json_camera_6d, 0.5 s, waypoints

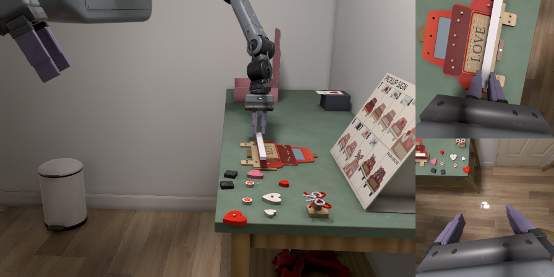R -249 -115 684, 43 84 33, 16 28 -95, 94. L 173 -24 1419, -2 100 -8, -100 -2 5, 17. Camera 456, 0 -95 -30
{"right": {"position": [-0.249, -0.115, 0.684], "rotation": [0.888, -0.460, 0.015, 0.163, 0.283, -0.945], "gripper": 0.094}, "left": {"position": [0.173, -0.024, 1.419], "rotation": [-0.050, -0.080, -0.996, -0.999, -0.017, 0.052], "gripper": 0.017}}

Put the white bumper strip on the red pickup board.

{"right": {"position": [-0.249, -0.115, 0.684], "rotation": [0.888, -0.460, 0.016, 0.163, 0.283, -0.945], "gripper": 0.094}, "left": {"position": [0.158, -0.014, 1.448], "rotation": [-0.051, -0.081, -0.995, -0.998, -0.018, 0.052], "gripper": 0.008}}
